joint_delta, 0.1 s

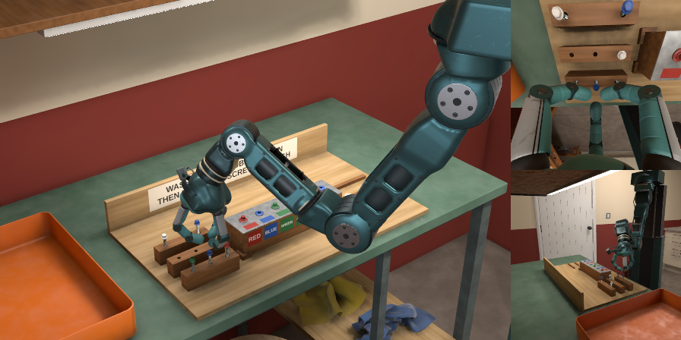R joints -4 23 105 18 -92 158, 533 67 99, 0 0 -100, -84 -54 0, 16, tips 0 -16 137, 14 8 137, -14 8 137. Torso joints 712. Base. Camera -156 1149 987, 41 -77 -49, -88 -47 -1

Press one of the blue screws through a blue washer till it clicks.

R501486477501535488501t500500500i500500500m499500500
